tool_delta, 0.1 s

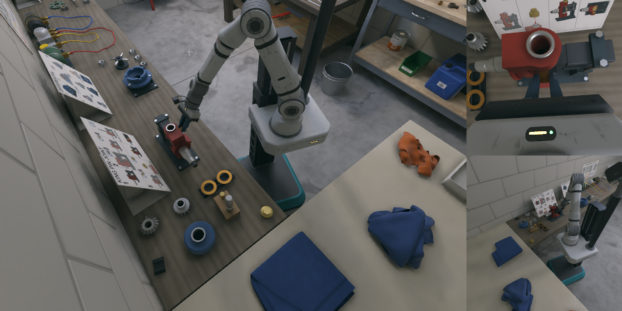R -263 904 752, -45 83 -33, -60 0 80, 19. Base. Camera 1059, -2 84 55, 100 2 0

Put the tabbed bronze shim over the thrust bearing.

R500500500500500500513 B500500500
